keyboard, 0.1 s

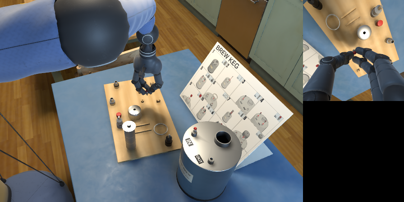R -12 719 734, 0 100 0, -94 0 35, 0, tips 0 -10 177, 15 14 178, -15 7 177. Base. Camera 845, 0 73 68, 100 0 0

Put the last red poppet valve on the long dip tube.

> d9 r14 s18
